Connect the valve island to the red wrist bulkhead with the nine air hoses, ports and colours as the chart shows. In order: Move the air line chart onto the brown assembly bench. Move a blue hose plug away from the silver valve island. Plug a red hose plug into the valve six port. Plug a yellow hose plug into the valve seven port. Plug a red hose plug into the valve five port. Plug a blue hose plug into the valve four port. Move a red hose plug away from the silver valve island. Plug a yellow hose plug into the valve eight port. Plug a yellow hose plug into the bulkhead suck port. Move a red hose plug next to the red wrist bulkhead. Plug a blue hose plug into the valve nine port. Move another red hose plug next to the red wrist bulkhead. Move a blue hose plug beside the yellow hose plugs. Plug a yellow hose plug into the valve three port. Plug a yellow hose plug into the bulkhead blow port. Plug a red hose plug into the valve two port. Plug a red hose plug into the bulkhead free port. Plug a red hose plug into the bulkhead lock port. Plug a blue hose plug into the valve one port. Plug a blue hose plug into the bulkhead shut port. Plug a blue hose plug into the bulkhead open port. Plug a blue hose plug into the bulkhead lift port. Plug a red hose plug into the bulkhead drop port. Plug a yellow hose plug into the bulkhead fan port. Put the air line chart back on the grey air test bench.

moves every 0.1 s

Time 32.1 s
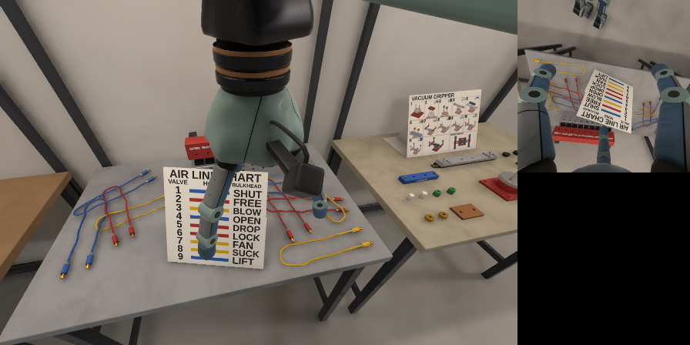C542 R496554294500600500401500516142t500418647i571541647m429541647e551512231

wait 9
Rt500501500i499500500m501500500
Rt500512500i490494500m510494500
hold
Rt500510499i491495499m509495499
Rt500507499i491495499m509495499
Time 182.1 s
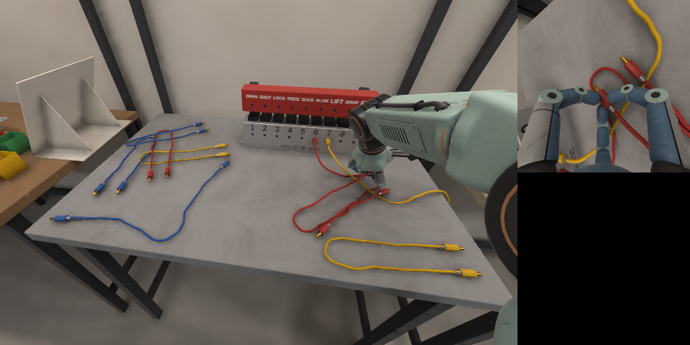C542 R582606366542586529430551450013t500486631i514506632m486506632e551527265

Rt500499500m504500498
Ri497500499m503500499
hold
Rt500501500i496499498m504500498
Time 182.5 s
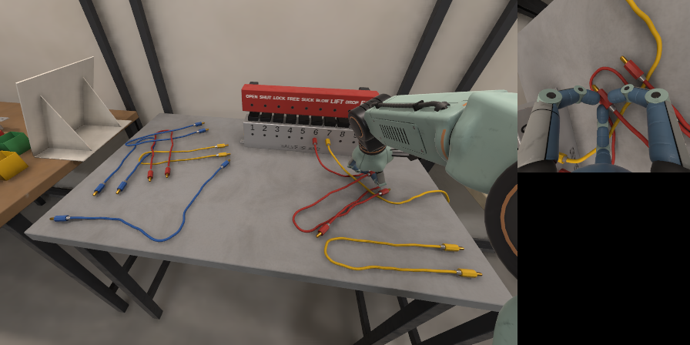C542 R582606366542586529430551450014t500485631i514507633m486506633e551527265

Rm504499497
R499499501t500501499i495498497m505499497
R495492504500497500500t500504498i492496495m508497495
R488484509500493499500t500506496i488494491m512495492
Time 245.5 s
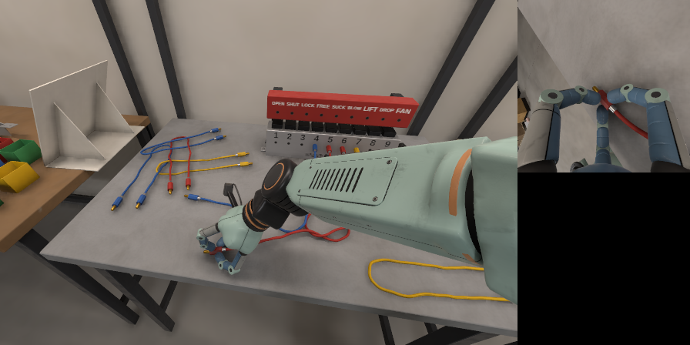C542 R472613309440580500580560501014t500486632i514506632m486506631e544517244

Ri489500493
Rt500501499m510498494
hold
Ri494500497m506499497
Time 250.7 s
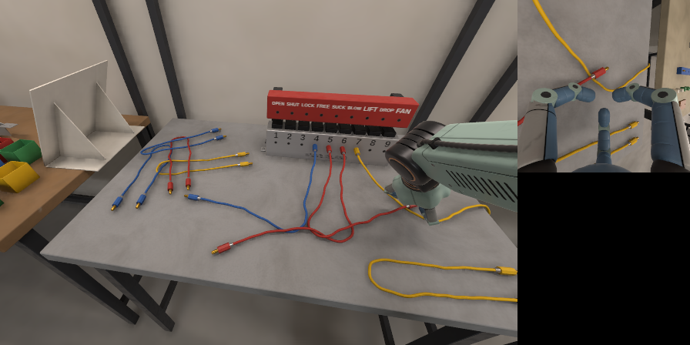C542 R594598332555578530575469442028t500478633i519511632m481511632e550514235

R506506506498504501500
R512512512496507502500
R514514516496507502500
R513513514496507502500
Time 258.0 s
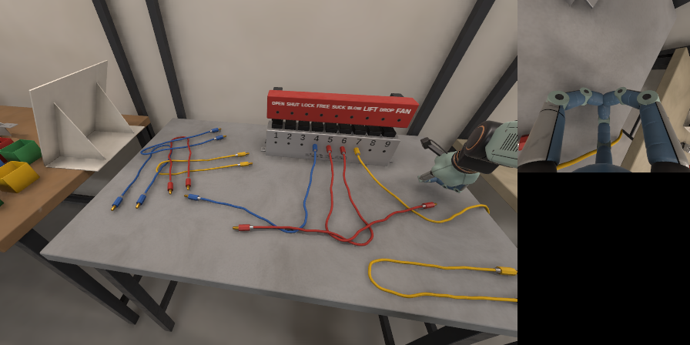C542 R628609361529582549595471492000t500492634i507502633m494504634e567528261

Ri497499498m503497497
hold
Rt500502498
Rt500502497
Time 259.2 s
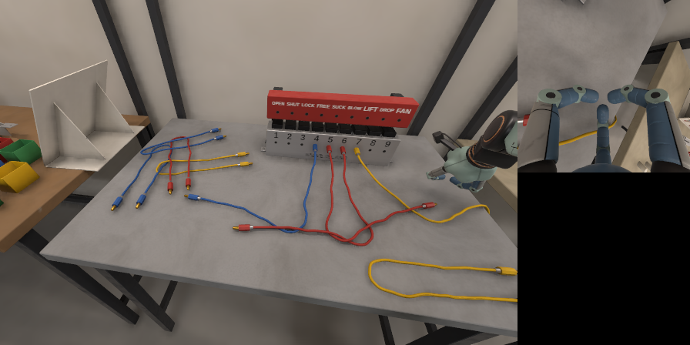C542 R632601355532583547595470488021t500481634i516508632m484508632e566525258

R524487456499514501500
R524491456498517501500t500498499i502502500
R524493457498519501500
R525493456499521501500t500501500m500501500
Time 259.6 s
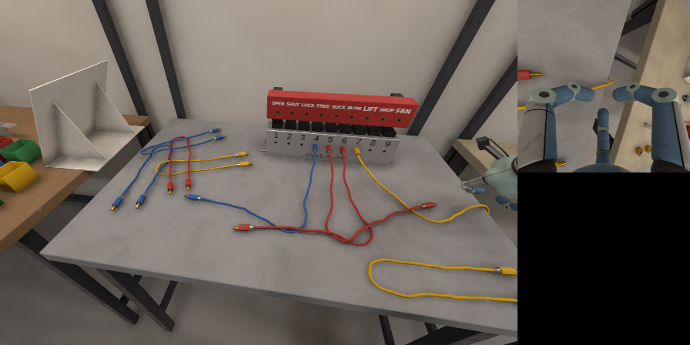C542 R642597335541584536589472464030t500477633i520511633m480511633e563521250

R525494456499523500500
R525494456500524499500m501500500
R525494457500523498500i499500500
R525494456500523497500
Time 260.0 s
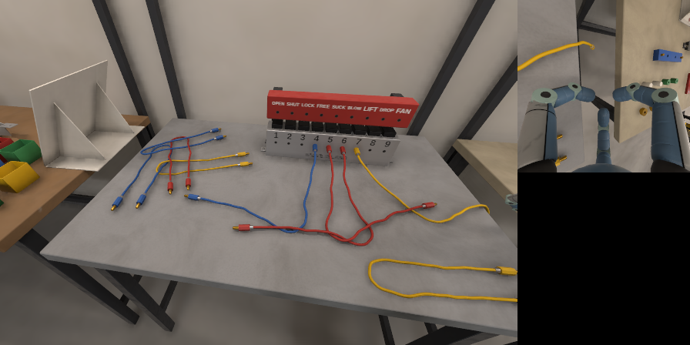C542 R653594315552583520571471436029t500478633i520511633m480511633e561518245

R524494457501523497500
R525494456501523497500
R525494456501522496500
R523494460500519495500
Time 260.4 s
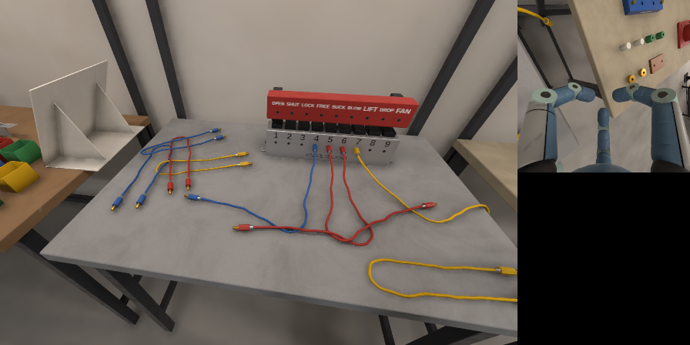C542 R663591298559580506548470418029t500478633i519511633m480511633e560517242

R519495467500515496500
R514497476500510498500
R508499487500506499500
R503500496
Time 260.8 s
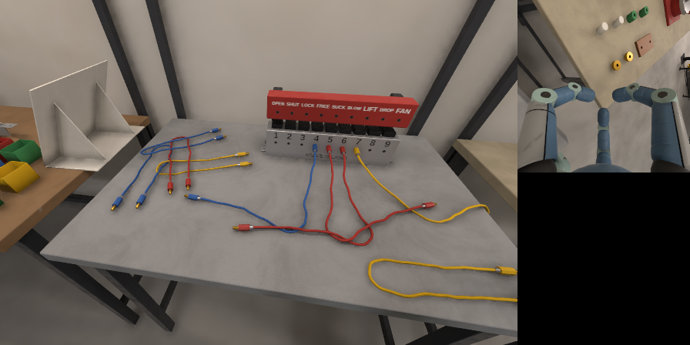C542 R669590287562578496533469411028t500478633i519511633m480511633e561517242

hold
hold
hold
B500503500
B500507500
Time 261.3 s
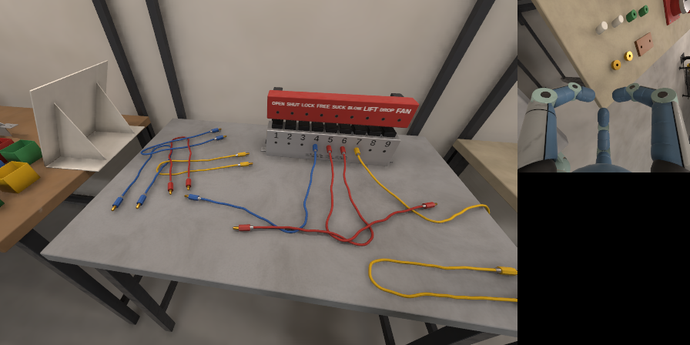C542 R669590286562578496533469411028t500478633i519511633m480511633e561517242

B501512500
B501517500
B501522500
B501526500
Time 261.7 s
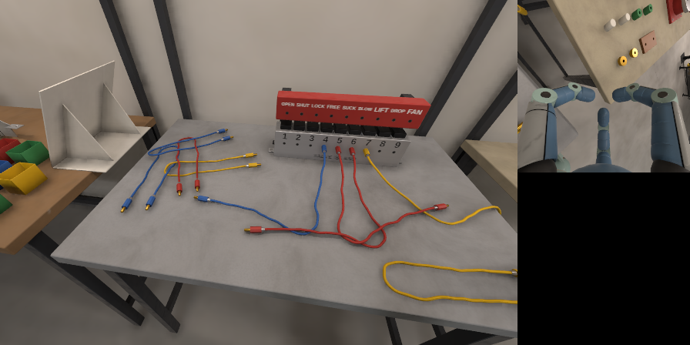C542 R669590286562578496533469411028t500478633i519511633m480511633e563517241

B501529500
B501531500
B502533500
B502535500
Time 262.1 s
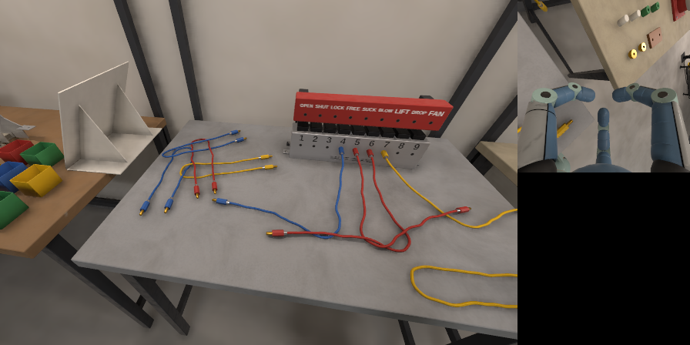C542 R669590286562578496533469411028t500478633i519511633m480511633e561517242

B502537500
B502537500
B501535500
B501534500
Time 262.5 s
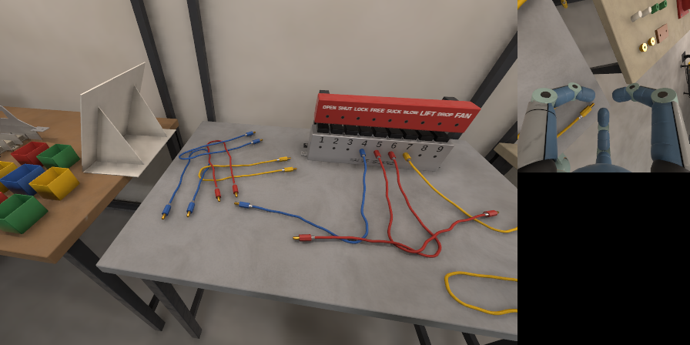C542 R669590286563578496533469411028t500478633i519511633m480511633e563517241

B502532500
B502530500
B501526499
B501522499
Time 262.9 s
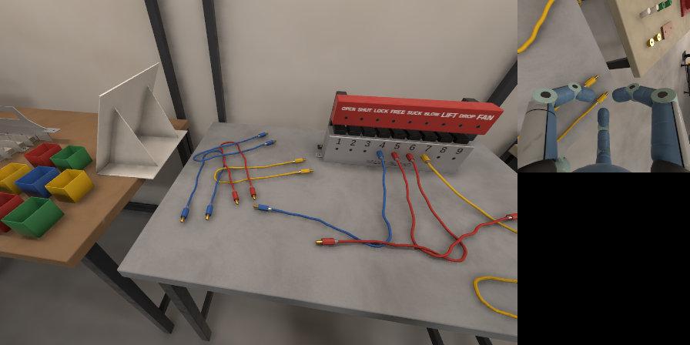C542 R669590286563578496533469411028t500478633i519511633m480511633e562517241

B501518500
B500514501
B500509500
hold
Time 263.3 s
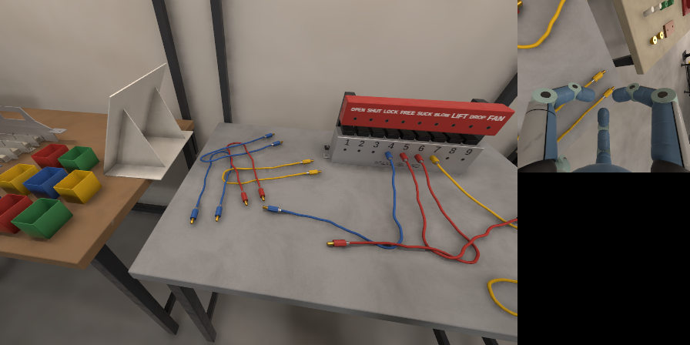C542 R669590286563578496533469411028t500478633i519511633m480511633e562517242

hold
hold
hold
hold
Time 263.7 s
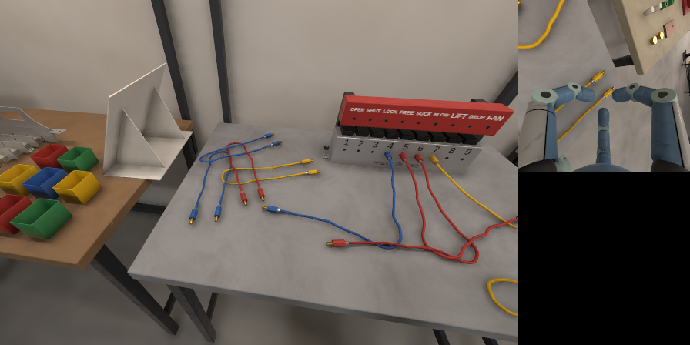C542 R669590286563578496533469411028t500478633i519511633m480511633e561517242

hold
R504511500
R508521500
R510525500
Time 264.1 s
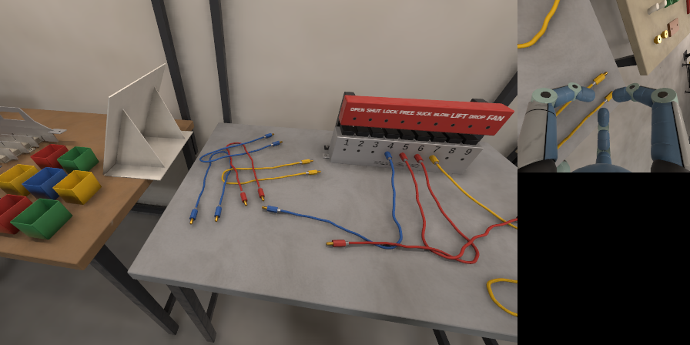C542 R671596286562578496533469411028t500478633i519511633m480511633e563518243

R509524499
R505515499
hold
hold
hold
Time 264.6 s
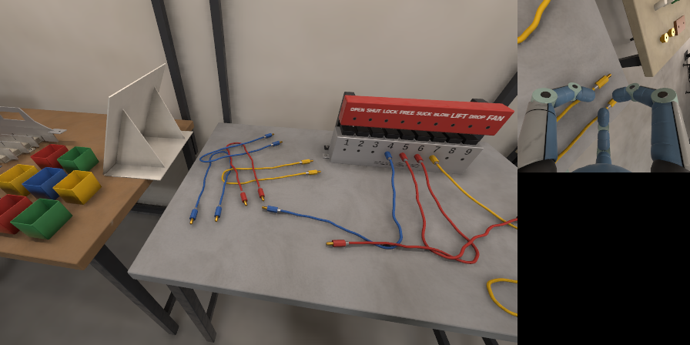C542 R673601286563578496533469411028t500478633i519511633m480511633e567519245

hold
R508505499
R515510498
R518515498499501500500
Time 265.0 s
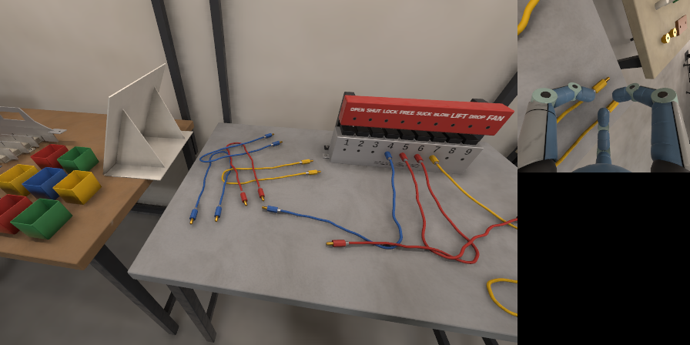C542 R677603286562578496533469411028t500478633i519511633m480511633e569521246

R517517498500502499500
R514520499
R509522499
R504518499500500500500
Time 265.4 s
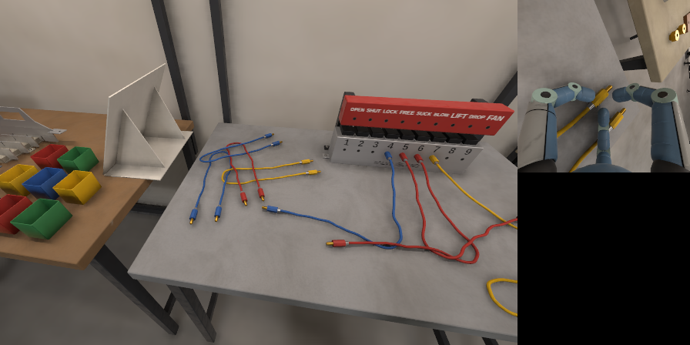C542 R683613285563578494531469410028t500478633i519511633m480511633e576524250

R502511499
hold
hold
hold
R500505500t500504501i496497500m504497500
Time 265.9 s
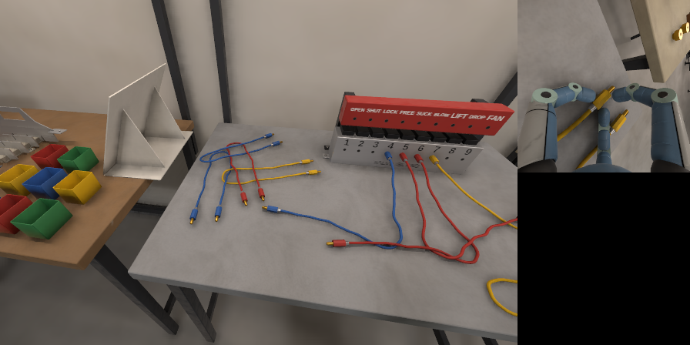C542 R683614285563578495531469410028t500478632i519511633m481511633e577525250

R501506500499500500500
R501506499t500504500i496497500m504497500
Rt500499500i499500500m500499500
Rt500506496i490495493m509494493
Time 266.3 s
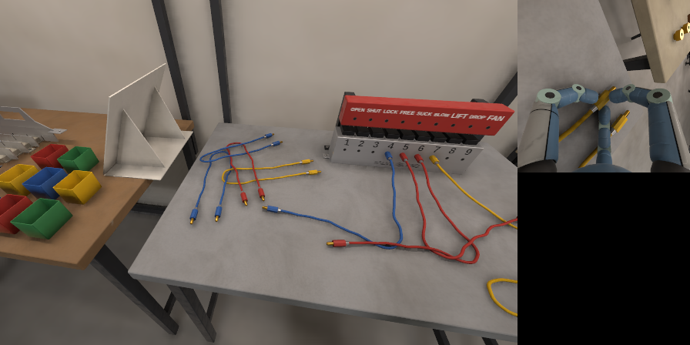C542 R683614285563578495531470410019t500483632i515508633m486510633e577525250

Rt500511493i484491488m515490488
R501502499t500512493i484491488m516490488
R501498499i491495495m514490489
R501494499t500510494i499500503m511490490
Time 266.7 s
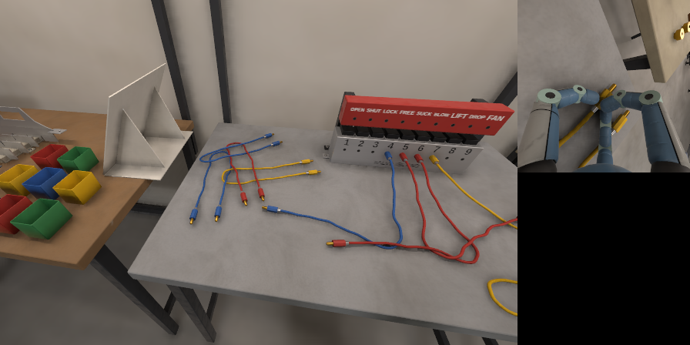C542 R683614285562578494531469410005t500484631i502501621m491510631e577525250

R500489500t500507496i509505511m505490493
R500486500t500503498i513508513m499491497
R500486500t500502498m498492497
R500491500t500502497i508505506m498494498
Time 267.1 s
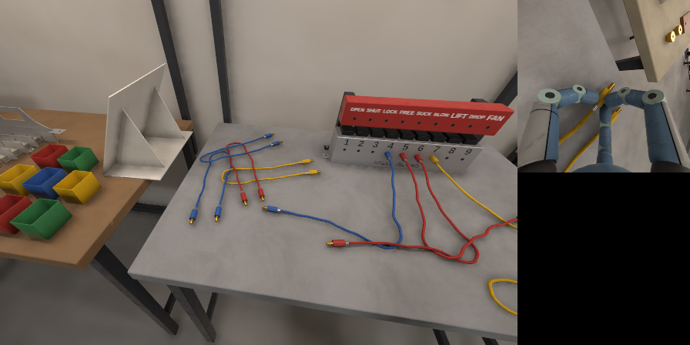C542 R683609285563578494531469410014t500483633i511507631m488509632e575524249

Rt500501498m499497499
hold
R500500500i499499498m501498499
R500499501500499500500t500503498i496498497m503497497
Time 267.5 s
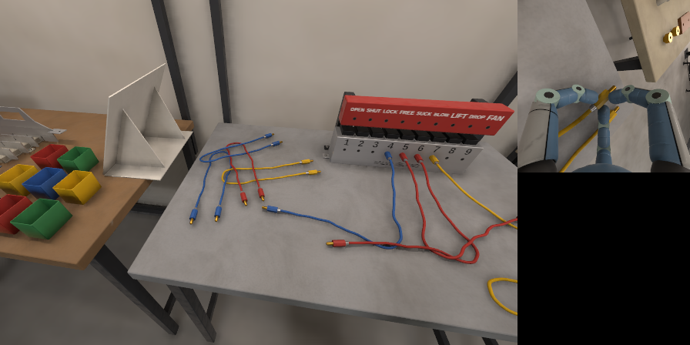C542 R683608285563578494531468410017t500483632i514508632m486508632e575524249

R499494504500495500500t500506497i494496495m506495495
R497489509501490500500t500507496i493496495m508494494
R494484514502484499500i495497497
R493481517502480499500t500508495m509491492
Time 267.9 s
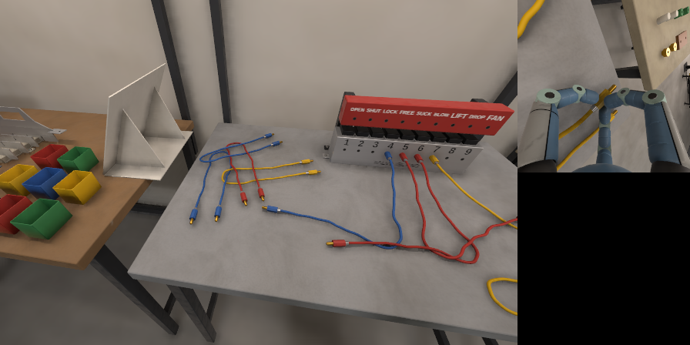C542 R682604289563577504543469415011t500483632i508504627m488509632e572522247

R492483519502479500500t500509494i498499500m510490491
R492487520503481500500t500510493i497499500m511489490
R492490519503482500500t500511492i497498500m511488489
R491492518503482501500t500512491
